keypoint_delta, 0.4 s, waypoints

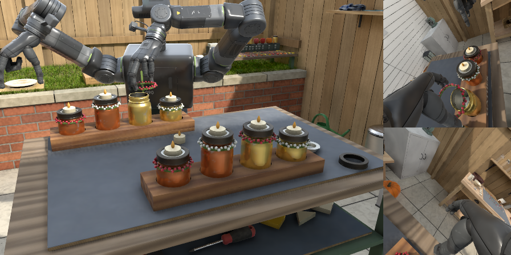R -485 215 921, -1 100 -1, -83 -2 -55, 84, tips 15 -3 124, 24 97 125, 6 97 125, -10 40 66, -22 39 60. L -159 248 1041, 0 100 -2, 44 1 90, 88, tips 16 7 125, 24 -97 126, 6 -95 125, -10 -42 61, -22 -40 55. Base. Camera 1290, 0 36 93, 100 0 0

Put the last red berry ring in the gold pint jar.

R499497499503501504498501496t500499500i500500500m500500500r500500500l500500500 L486512506493500487505500514t499496501i500501501m500504500r500500500l500500499 B500500500
